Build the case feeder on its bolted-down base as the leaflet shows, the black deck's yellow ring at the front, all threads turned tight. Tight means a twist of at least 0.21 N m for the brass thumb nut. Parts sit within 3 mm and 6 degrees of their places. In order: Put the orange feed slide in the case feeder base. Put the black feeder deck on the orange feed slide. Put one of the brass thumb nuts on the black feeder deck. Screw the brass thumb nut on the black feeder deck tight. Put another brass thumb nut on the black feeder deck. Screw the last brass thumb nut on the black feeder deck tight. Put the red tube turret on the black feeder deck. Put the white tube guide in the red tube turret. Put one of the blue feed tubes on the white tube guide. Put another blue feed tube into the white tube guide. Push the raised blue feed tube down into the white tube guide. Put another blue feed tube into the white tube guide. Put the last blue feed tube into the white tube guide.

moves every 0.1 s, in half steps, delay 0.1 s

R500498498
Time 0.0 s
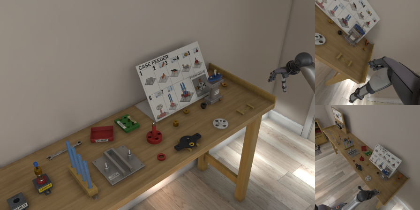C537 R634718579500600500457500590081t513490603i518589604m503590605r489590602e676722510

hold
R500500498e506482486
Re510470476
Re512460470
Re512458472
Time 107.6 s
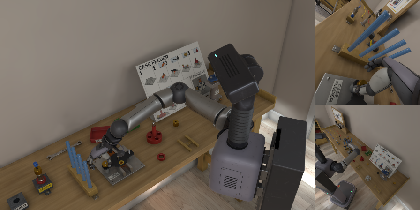C537 R431755490500600500401500485052t516504604i520569605m505570605r492534556e515696535

R472502504t494515499
R472502512t492512499
R480500520t491507499
R490498526t491501499
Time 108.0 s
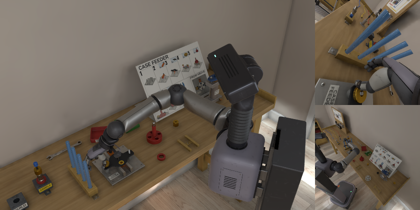C537 R427755490500600500401500485038t517519604i520569605m505570605r492534556e513697532

R504500524t493495500
R514498520t496492501
R522498510t498490501
R526500504t500488501
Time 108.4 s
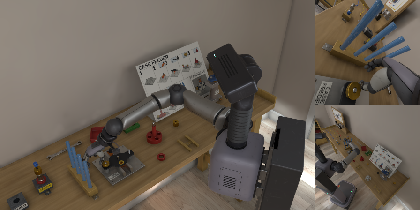C537 R427755494500600500401500485035t509522603i520569605m505570605r492534556e514697534

R528500492t502486501
R524500482t504484501
R514498472t506486501e498500498
R502498468t509490501e490504490
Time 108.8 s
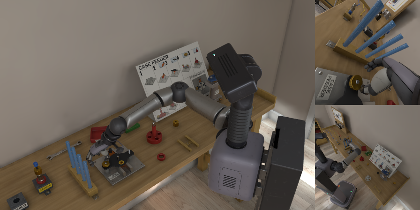C537 R430755495500600500401500485045t503512603i520569605m505570605r492534556e517696536

R490498470t512496501e484506484
R480498476t515501502e482504480
R474498486t515506501e484506482
R470498496t512512501
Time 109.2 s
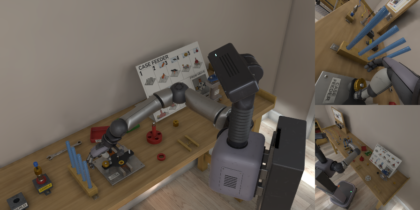C537 R431755491501600500401501485061t509496604i520569605m505570605r492534556e515696534

R474498512t504516501
R486498522t500515500
R500498526t496514500
R510500526t492509500
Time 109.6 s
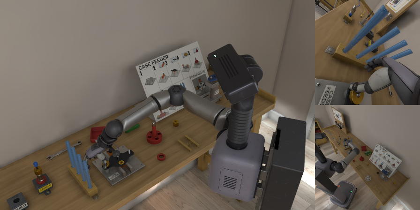C537 R426755491500600500401500485050t527506604i520569605m505570605r492534556e513697532

R520500520t490503501
R526500514t487497501
R526500502t486490502
R524500496t484484502
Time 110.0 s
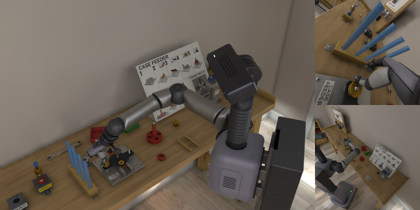C537 R428755493500600499401500485032t527525602i520569605m505570605r492534556e515696535

R518502488t485477503
R510504486t482473502
R500504486t482468501
R492504492t484465499
